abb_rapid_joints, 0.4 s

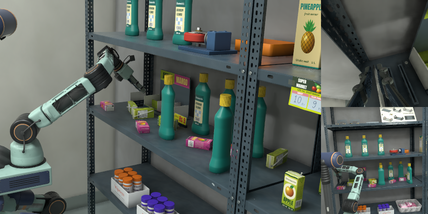R joints 26 55 94 87 -98 75 68, 685 209 74, 73 1 -69, 2 -100 1, 14. Torso joints 42. Base. Camera -351 -1632 532, 52 82 -25, 85 -53 3
MoveAbsJ [25.5,54.8,94.3,87.4,-97.6,75.2,67.6], vmax, fine, tool0;
g_MoveTo 14.0;
Set_torso [42.3];
Set_base [0.0,0.0,0.0];

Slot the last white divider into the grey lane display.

MoveAbsJ [25.6,55.6,92.6,89.2,-98.9,73.9,70.0], vmax, fine, tool0;
